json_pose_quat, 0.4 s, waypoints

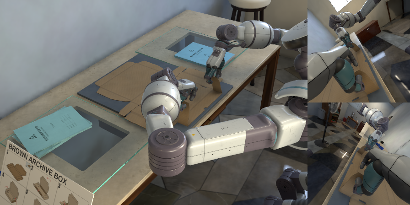R 611 -115 99, 0 15 -99, 0 99 15, 22, tips 24 30 133, 25 89 135, 9 55 94. L 612 115 100, 1 -15 -99, 0 99 -15, 21, tips 24 -30 133, 25 -89 136, 8 -54 93. Base. Camera -128 1264 1102, 51 -63 -59, -79 -61 -4
{"right": {"position": [0.611, -0.115, 0.099], "rotation": [0.002, -0.001, 0.997, 0.077], "gripper": 0.022, "thumb": [0.024, 0.030, 0.133], "index": [0.025, 0.089, 0.135], "middle": [0.009, 0.055, 0.094]}, "left": {"position": [0.612, 0.115, 0.100], "rotation": [0.003, -0.001, 0.997, -0.074], "gripper": 0.021, "thumb": [0.024, -0.030, 0.133], "index": [0.025, -0.089, 0.136], "middle": [0.008, -0.054, 0.093]}, "base": [0.000, 0.000, 0.000]}

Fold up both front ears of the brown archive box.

{"right": {"position": [0.612, -0.075, 0.048], "rotation": [0.004, -0.002, 0.993, 0.119], "gripper": 0.023, "thumb": [0.024, 0.029, 0.134]}, "left": {"position": [0.613, 0.075, 0.046], "rotation": [0.005, 0.000, 0.994, -0.113], "gripper": 0.022, "thumb": [0.024, -0.029, 0.134], "index": [0.025, -0.088, 0.136], "middle": [0.009, -0.054, 0.093]}}
